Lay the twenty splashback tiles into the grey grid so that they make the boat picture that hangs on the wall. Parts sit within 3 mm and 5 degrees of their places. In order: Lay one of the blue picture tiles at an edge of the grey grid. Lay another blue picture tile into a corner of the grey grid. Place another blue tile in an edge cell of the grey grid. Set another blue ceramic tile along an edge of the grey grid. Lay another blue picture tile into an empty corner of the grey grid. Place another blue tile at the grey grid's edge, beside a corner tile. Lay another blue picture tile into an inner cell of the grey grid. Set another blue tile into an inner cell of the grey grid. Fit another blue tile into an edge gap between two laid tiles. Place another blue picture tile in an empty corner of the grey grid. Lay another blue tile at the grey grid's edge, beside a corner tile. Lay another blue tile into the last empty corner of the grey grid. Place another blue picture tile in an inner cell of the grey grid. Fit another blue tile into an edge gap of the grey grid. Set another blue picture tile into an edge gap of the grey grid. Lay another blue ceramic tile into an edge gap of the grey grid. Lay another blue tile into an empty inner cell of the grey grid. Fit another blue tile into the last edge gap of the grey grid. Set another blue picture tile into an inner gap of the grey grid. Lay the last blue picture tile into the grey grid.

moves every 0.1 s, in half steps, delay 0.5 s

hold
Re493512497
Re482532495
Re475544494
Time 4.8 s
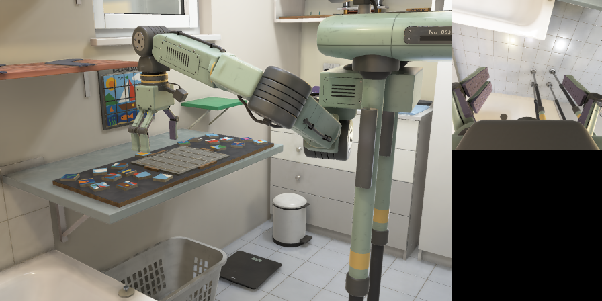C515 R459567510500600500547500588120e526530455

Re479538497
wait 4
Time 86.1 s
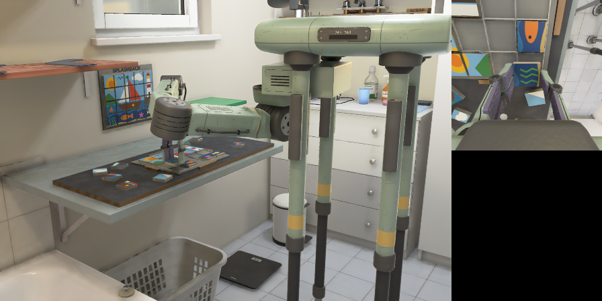C515 R456605616499600500579500439046e466554527

R501516502498502501500
R501518502
R500514500
R500508500
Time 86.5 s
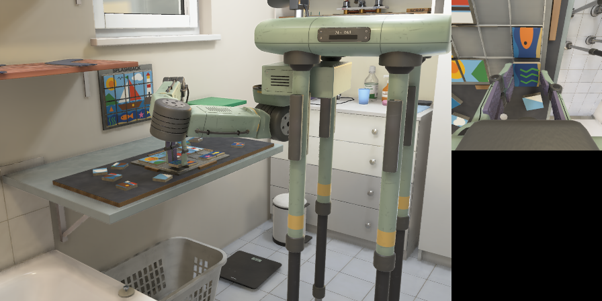C515 R458606617500600500579500439046e465554527

R500504500500500500512
hold
hold
hold
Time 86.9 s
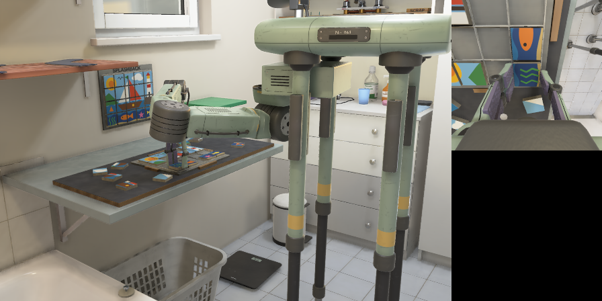C515 R458609617500600499578500438046e465555528

hold
hold
R500498500
R500488500
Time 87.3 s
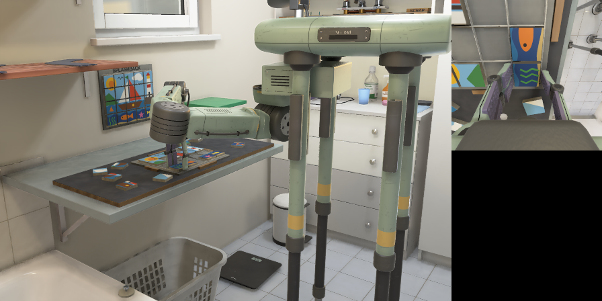C515 R458610617500600499578500438054e465556528

R499478498
R491470486501494502500
R483470470500488500500
R472478444502480499500e539494454
R462494425502476499500e552500443
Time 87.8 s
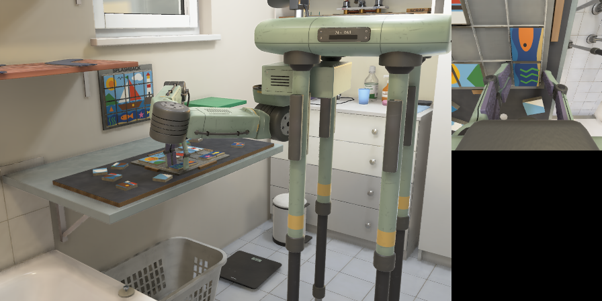C515 R458610617500600499578500438059e465556528

R459508420500474500500
R464518433500476500500
R476520454498484501500
R486518474497492499500
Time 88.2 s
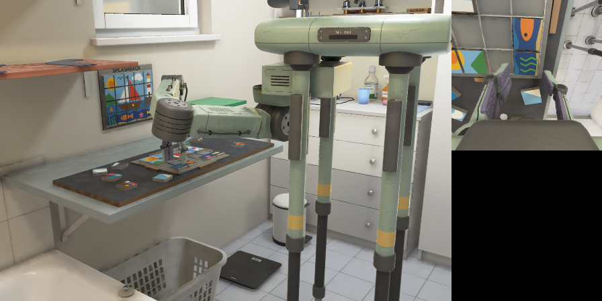C515 R456604613500600500582500442059e467554525

R494510487498496501500
R498504497500498500500
hold
hold
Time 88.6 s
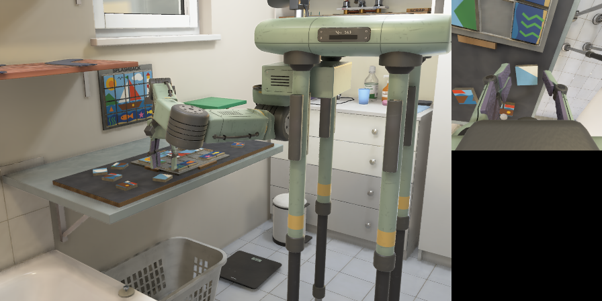C515 R448606598500600501591500458059e477556514

R501512502
R501522502
R501524502
R500514500
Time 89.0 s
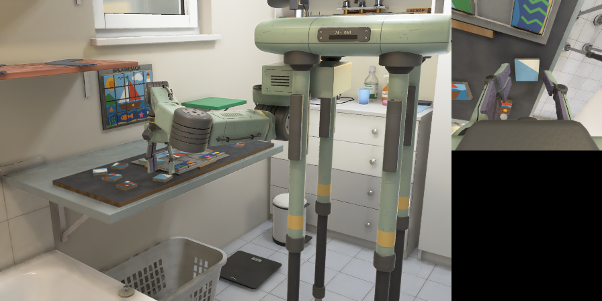C515 R447607596500600500592500460059e479558512

hold
hold
R500500500500500500481
hold
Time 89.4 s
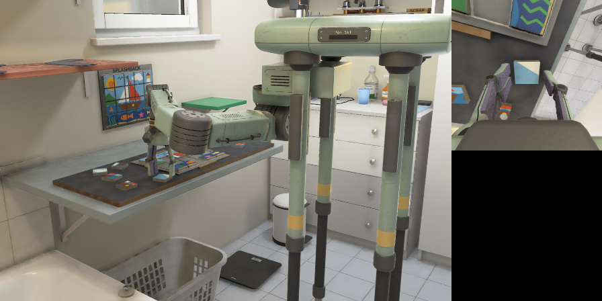C515 R447610596500600500592500460059e479559512

hold
hold
hold
hold
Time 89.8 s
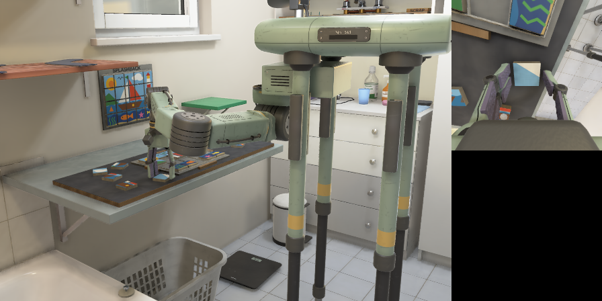C515 R447612596500600500592500460059e479560512

R500498500500500500492
R500488500e501486502
R499474503
R500464514500502500500
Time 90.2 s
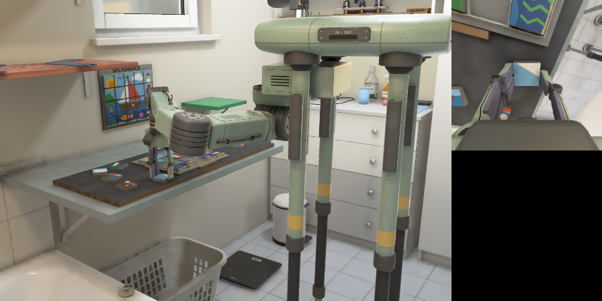C515 R447612596500600500592500460047e479560512

R499462532500506500500
R497472559500510500500
R496484583500512500500e440480566
R497494604500516500500e432478583
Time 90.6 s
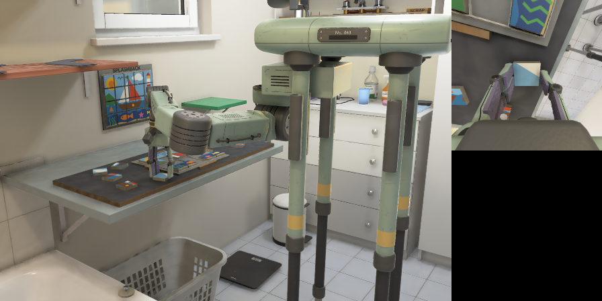C515 R447611596500600500592500460047e479559512

R497498615500518500500
R497500618501518502500
R496502614501516502500
R498506601503516501500e458496591
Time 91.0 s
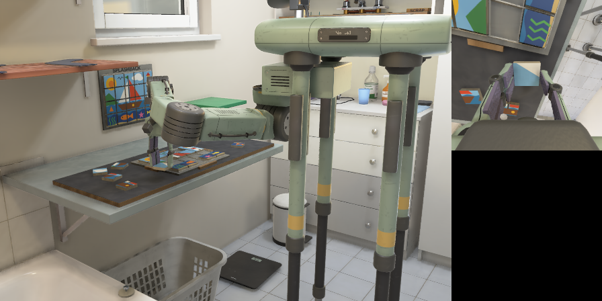C515 R447604602500600500590500457046e474555517

R498510579503512501500
R498512549503508501500
R498512527
R499508510
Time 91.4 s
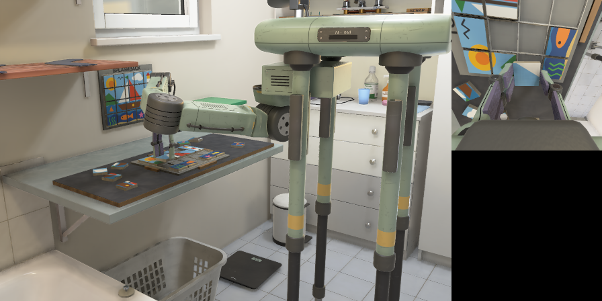C515 R446603625501600499584499446046e460552537

R499504503500500500500
hold
hold
R502506499
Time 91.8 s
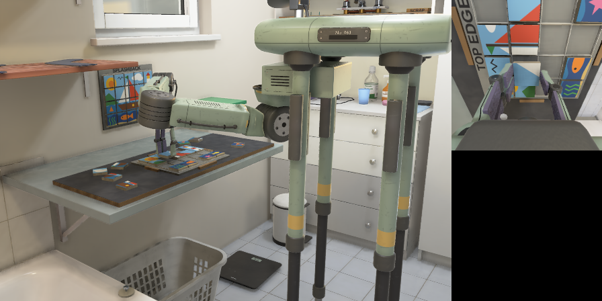C515 R446605642500600500579500439046e452552552

R502510499
R500512500
R500508500
R500506500
R500504500501500502512
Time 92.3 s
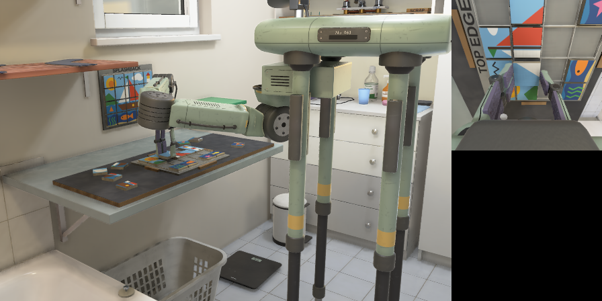C515 R445606643500600500579500439046e452553554

hold
hold
hold
R500498500
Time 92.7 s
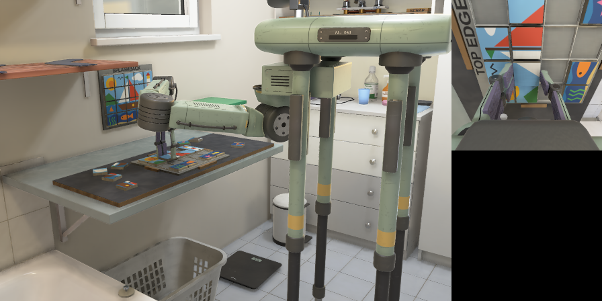C515 R446608643500600500579500439046e452554553

R500488500
R499478498
R486474492500494500500
R469478484500486500500
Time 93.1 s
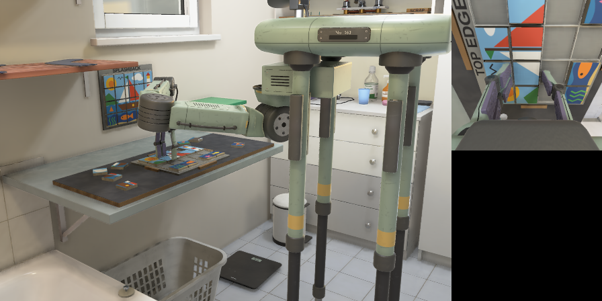C515 R446609643500600500579501438059e452554553

R445490473499472498500e508488483
R423498461499460498500e509492477
R405502451500452500500e510496475
R395502446500448500500e508500479
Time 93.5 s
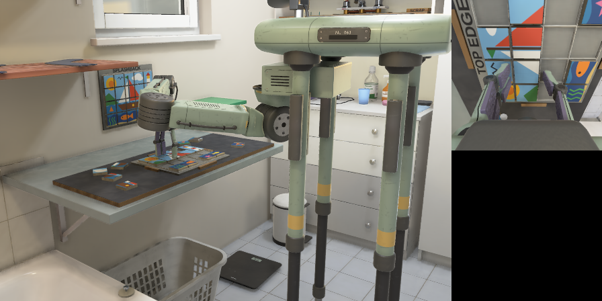C515 R446607643500600500579501438059e452553553

R388500443498444501500e506498487
R391500444498444501500e503500493
R392500445499444503500e500502500
R393502447499446503500e495504510
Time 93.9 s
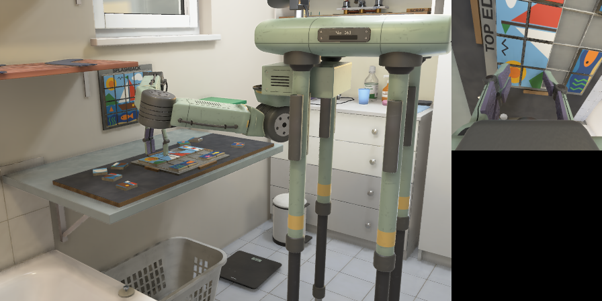C515 R438604639500600500587500450059e453551550

R410508455499454503500e494504513
R427514463501464502500e492504514
R453516478501476502500
R473516487498486501500
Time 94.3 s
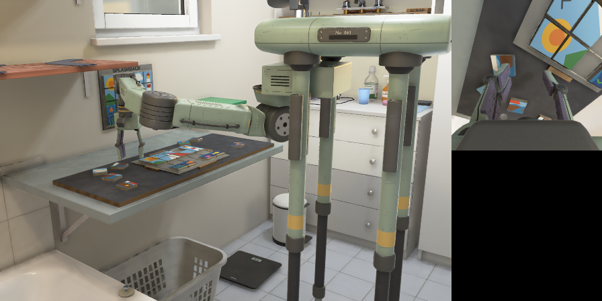C515 R413604626501600500600499491059e455551547

R489512498
hold
R500500500
hold
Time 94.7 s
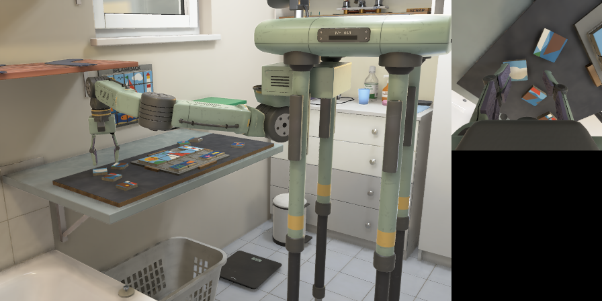C515 R394605617501600500597499524059e454552549

hold
hold
R501512502501500502500
R501522502
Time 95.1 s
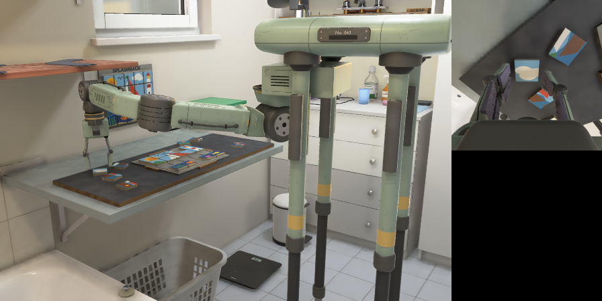C515 R391608615501600500595500530059e453554551

R500524500
R500514500500500500481
R500506500
hold
hold
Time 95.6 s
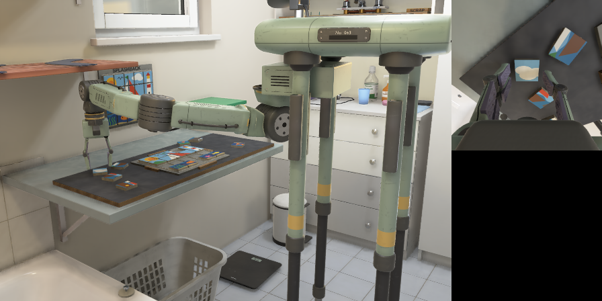C515 R391608615500600500595500530059e453554550

hold
hold
R500498500500500500492
R500488500
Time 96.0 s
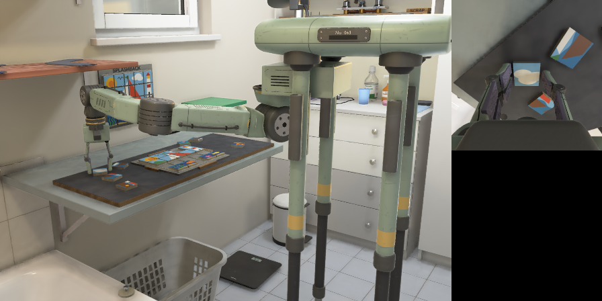C515 R391612615500600500595500530051e453556549

R501474502500502500500
R508464509500512500500
R519462519500524500500
R539474535500544500500e500484504
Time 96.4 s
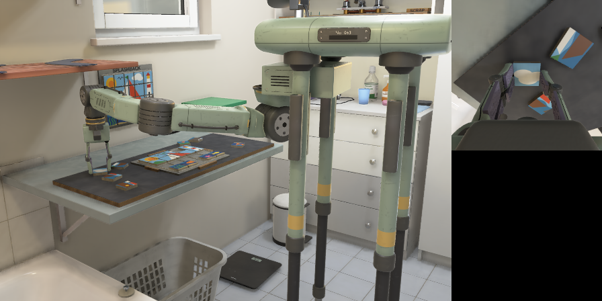C515 R391612615500600500595500530047e453556549

R554490548500562500500e500488504
R567498561500578500500e496500509
R571500567499586498500e495504515
R573500570499590498500e492508521
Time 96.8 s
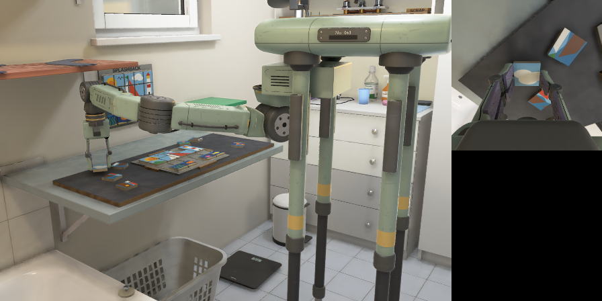C515 R391607616500600500596500527046e453554550

R574500569499590498500e491506527
R576500571502590499500e490504530
R576500571502590499500
R576500571500590500500
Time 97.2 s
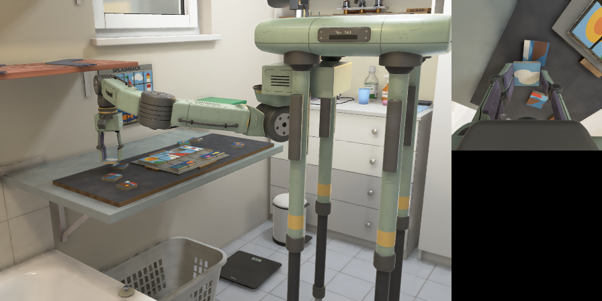C515 R401604625499600500599501486046e453552551

R576500571500590500500e488510548
R576498571499592498500e490504551
R576498568499592498500e490504556
R574500569500590500500e492504562
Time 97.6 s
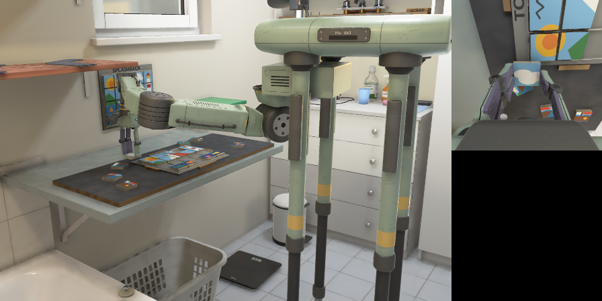C515 R416604639500600500571500430046e451553556

R572502568502586499500e494506558
R564504559502576499500e497506554
R551504546500560500500
R533508529500540500500
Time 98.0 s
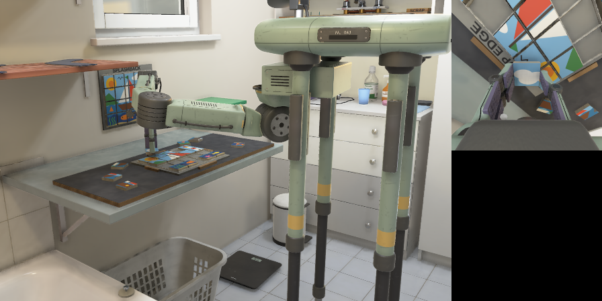C515 R432604654500600500514500401046e449554566

R520510516502522499500
R507508507
R502502503500502500500
hold
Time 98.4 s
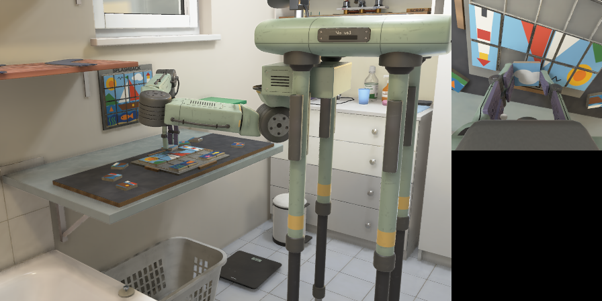C515 R446604667500600500456500410046e447555578

R499500498500500500500
hold
R499506498
R500512500
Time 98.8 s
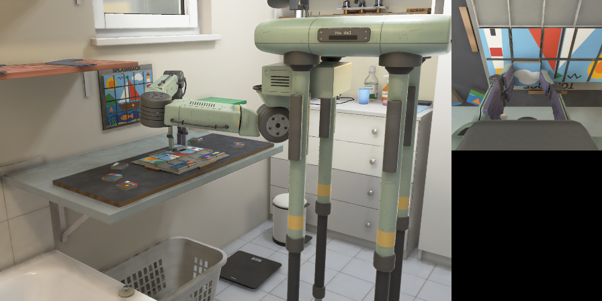C515 R451606672500600500438500421046e447557582

R500514500
R500510500
hold
R500504500500500500512
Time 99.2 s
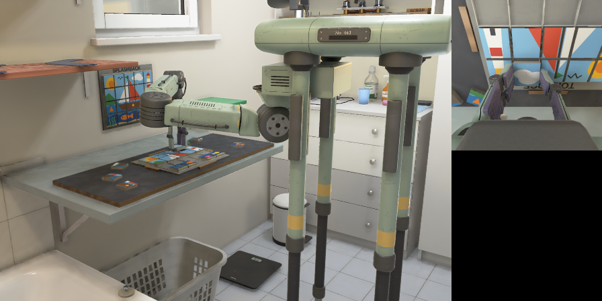C515 R451606672500600500438500421046e447557582

R500502500
hold
hold
hold
